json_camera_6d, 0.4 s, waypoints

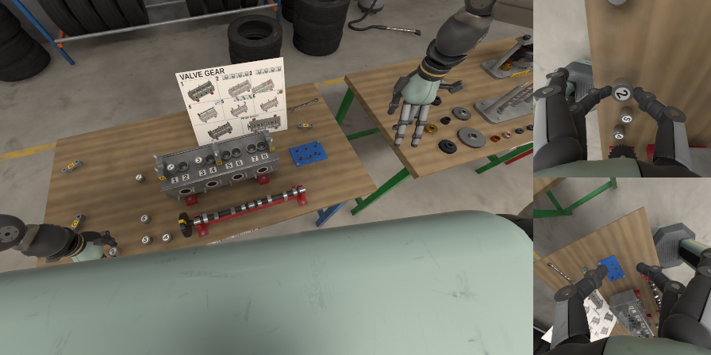R 381 -178 610, 0 45 89, -4 89 -45, 42, tips 0 -31 145, 23 103 129, 0 29 147, -23 102 129. L -514 248 685, 0 44 90, -29 -86 42, 28, tips 0 24 144, 23 -80 144, 0 -21 146, -23 -80 144. Base. Camera 783, 0 -44 -90
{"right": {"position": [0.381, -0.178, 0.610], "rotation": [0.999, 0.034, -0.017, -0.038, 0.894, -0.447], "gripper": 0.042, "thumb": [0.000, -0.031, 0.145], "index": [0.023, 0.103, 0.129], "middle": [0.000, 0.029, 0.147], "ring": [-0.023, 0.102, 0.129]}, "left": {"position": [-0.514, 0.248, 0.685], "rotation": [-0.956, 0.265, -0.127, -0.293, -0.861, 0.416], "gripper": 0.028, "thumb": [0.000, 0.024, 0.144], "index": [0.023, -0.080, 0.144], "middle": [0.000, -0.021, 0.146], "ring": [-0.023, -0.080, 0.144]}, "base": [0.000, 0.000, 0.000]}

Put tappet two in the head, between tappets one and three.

{"right": {"position": [0.381, -0.179, 0.611], "rotation": [0.999, 0.035, -0.015, -0.038, 0.893, -0.448], "gripper": 0.042, "thumb": [0.000, -0.031, 0.145], "index": [0.023, 0.102, 0.129], "middle": [0.000, 0.029, 0.147], "ring": [-0.023, 0.102, 0.129]}, "left": {"position": [-0.471, 0.168, 0.662], "rotation": [-0.956, 0.263, -0.128, -0.293, -0.859, 0.420], "gripper": 0.013, "thumb": [0.000, 0.014, 0.142], "index": [0.023, -0.079, 0.145], "middle": [0.000, -0.006, 0.141], "ring": [-0.023, -0.079, 0.145]}, "base": [0.000, 0.000, 0.000]}
